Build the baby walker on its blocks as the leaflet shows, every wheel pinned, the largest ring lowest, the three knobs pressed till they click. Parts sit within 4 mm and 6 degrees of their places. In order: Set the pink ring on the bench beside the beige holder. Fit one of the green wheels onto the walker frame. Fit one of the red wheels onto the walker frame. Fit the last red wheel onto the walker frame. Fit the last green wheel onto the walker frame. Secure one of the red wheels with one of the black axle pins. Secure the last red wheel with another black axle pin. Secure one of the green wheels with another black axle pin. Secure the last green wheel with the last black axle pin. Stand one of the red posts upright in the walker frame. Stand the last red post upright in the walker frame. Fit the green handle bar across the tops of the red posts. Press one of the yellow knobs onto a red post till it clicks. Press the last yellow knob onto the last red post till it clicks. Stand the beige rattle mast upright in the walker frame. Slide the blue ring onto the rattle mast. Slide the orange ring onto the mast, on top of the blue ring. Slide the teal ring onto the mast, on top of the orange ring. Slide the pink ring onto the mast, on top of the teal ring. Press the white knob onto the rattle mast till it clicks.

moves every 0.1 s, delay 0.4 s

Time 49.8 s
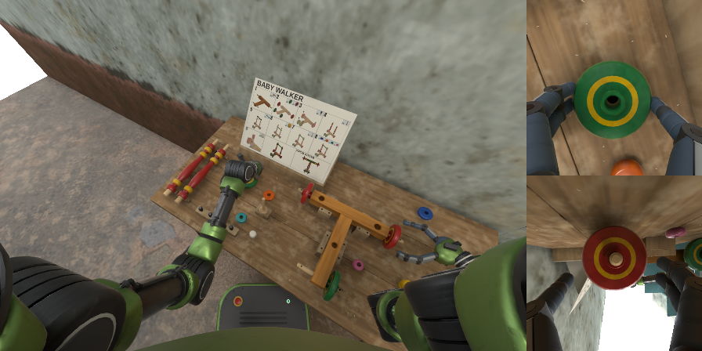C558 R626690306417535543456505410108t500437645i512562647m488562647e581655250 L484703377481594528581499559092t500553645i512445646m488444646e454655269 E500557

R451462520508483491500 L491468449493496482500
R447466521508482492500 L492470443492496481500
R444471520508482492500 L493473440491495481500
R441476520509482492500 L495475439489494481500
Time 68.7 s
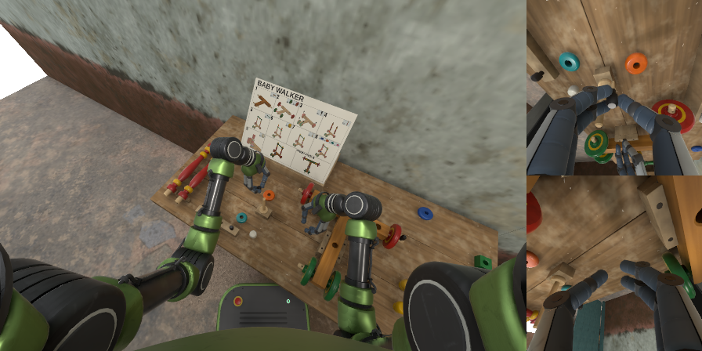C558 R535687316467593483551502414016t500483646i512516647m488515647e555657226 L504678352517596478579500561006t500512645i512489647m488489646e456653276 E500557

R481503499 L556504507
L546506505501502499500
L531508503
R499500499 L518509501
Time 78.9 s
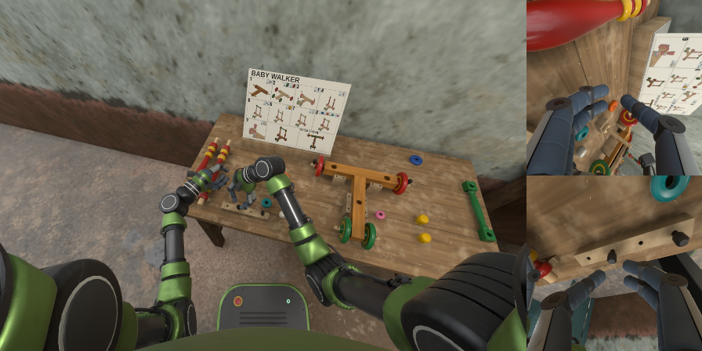C558 R478690341478594476586507450022t500480646i512519647m488519647e545655270 L461686370557554562524417550016t500517645i512485647m488485647e447659244 E500557

hold
hold
hold
R501500499
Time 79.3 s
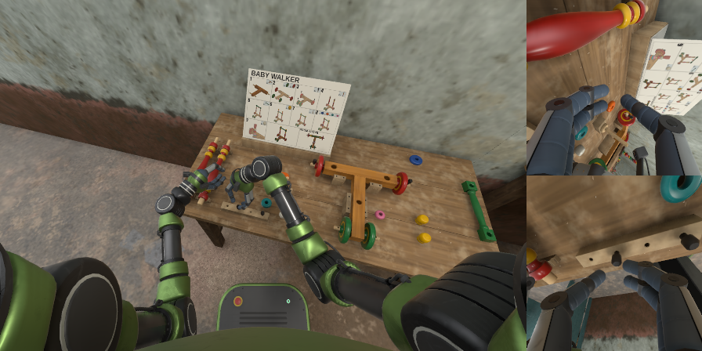C558 R477691341478595476587507451022t500480646i512519647m488519647e544654271 L459686370557553562523417551016t500517645i512485647m488485647e447659244 E500557

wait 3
R500507499
R500515498
R500520498
R500518498
R500512498
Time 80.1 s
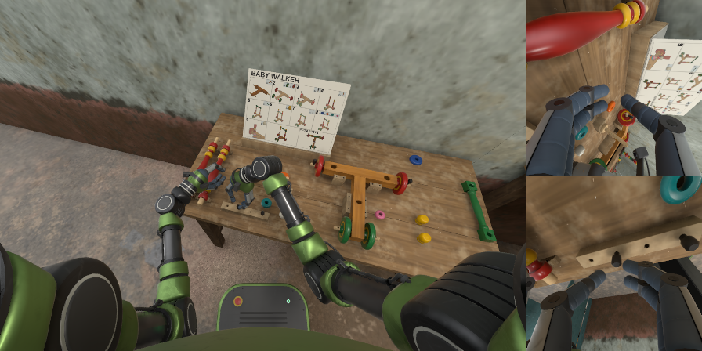C558 R477692341478595476587507451022t500480646i512519647m488519647e544654270 L459686370557553562523417551016t500517645i512485647m488485647e447659244 E500557

hold
hold
hold
R500500499t500505500i500496500m500496500 Lt500503500i500496500m500496500
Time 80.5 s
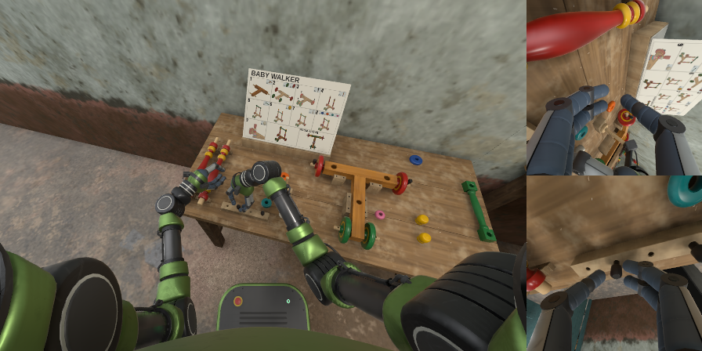C558 R477698341479595476587507451022t500480646i512519647m488519647e545655270 L459686370557553562523417551016t500517645i512485647m488485647e447659244 E500557

Ri500495500m500495500
R499500499t500506500i500495500m500495500 Lt500503500
Rt500506500i500495500m500495500
R500500499t500506500i500495500m500495500
Rt500503500i500498500m500495500
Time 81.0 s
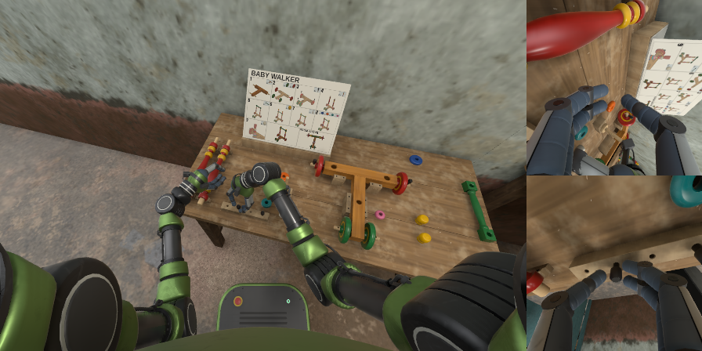C558 R477699341479595476587507451016t500483646i512517647m488517647e545655269 L459686370557553562523417551020t500519645i512482647m488482647e447659244 E500557

Rt500502499i500498499m500498499 L502499498502500503500
R501498499t500506497i500496498m500497498 L504500497504500507500
R501492499t500509496i500493497m500495497 L506500495508501511500
R501485499t500507497i500495498m500495498 L507500494510501514500
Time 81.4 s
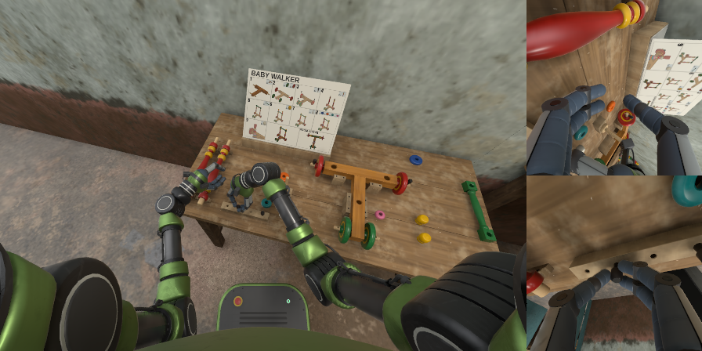C558 R477699341479595476587507451008t500488646i512513647m488512647e545655269 L459686370557553562523417551023t500520645i512481647m488481647e447659244 E500557

R500479500 L507500493512502516500
R501478499500501500500i500495498 L508500492513503518500
R505478499500503500500 L508500492514505518500
R512479498501504500500 L508500492514506518500
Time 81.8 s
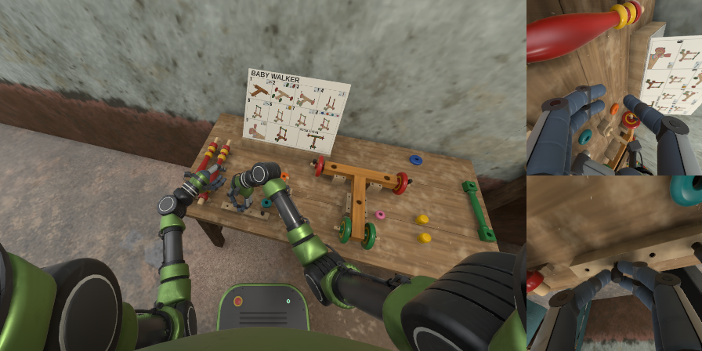C558 R477697341479595476587507451007t500489645i512513647m488512646e545655269 L461686369552555566533416544023t500521645i512481647m488481647e448659241 E500557

R523479496501507500500 L508500493514506517500
R534478494502509500500 L508500493514506517500
R546478492502512499500 L508500493514507517500
R555478490502513499500 L508500492514508517500
